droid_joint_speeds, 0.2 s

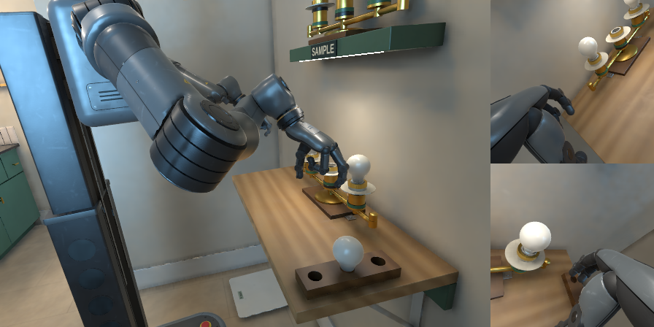R joints 17 57 -48 132 15 -107 113, 452 -249 168, 0 1 -100, 58 -81 -1, 79, tips 16 -1 123, 28 94 125, 6 95 125, -13 40 67. L joints 25 90 -57 130 40 -33 45, 484 250 167, 0 0 -100, -89 45 0, 38, tips 17 -9 115, 27 -83 116, 6 -44 75, -13 -40 67. Torso joints 778. Base. Camera 124 -769 421, 27 91 -33, 95 -31 -9

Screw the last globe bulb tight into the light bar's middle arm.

[-0.53, 0.55, 0.32, 0.01, 0.06, 0.56, 0.00, 0.17, 0.000, 0.000, 0.000, 0.000, 0.000, 0.000, 0.000, 0.000, 0.000, 0.000, 0.000, 0.000, 0.00, 0.00, 0.00, 0.00, 0.00, 0.00, 0.00, 0.61, 0.000, 0.000, 0.000, 0.000, 0.000, 0.000, 0.000, 0.000, 0.000, 0.000, 0.000, 0.000, 0.000, 0.000, 0.000, 0.00]
